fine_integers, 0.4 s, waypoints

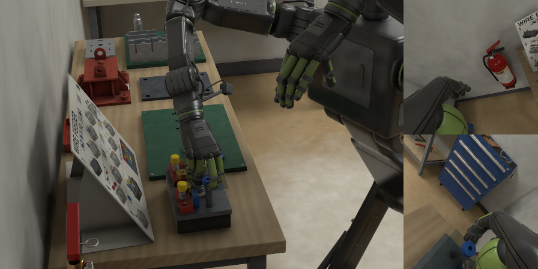R 471 -28 991, 2 0 -100, 16 99 1, 27, tips 9 26 123, 24 65 125, 7 71 126, -10 43 56, -22 42 51. L 403 211 1278, 0 0 -100, -100 0 0, 96, tips 15 12 123, 21 -106 124, 4 -106 125, -13 -107 122, -28 -104 102. Base. Camera 1109 1028 1766, -45 -76 -47, -85 53 -4
47142,-2838,99120,2485,31167,78,2727,896,2593,12322,2423,6542,12480,668,7098,12576,-988,4289,5590,-2184,4189,5070,40306,21139,127831,22216,-22175,-15,9600,1504,1199,12309,2110,-10564,12424,398,-10618,12530,-1254,-10690,12154,-2814,-10437,10222,0,0,0

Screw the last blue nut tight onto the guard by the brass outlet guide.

46258,-3803,102181,463,31265,74,2912,1255,2479,12373,2424,6832,12529,669,7037,12574,-984,4022,5999,-2198,4041,5413,40287,21173,127830,22213,-22173,-12,9600,1504,1199,12309,2109,-10564,12424,398,-10618,12530,-1254,-10690,12154,-2814,-10437,10222,-7,-1,-1
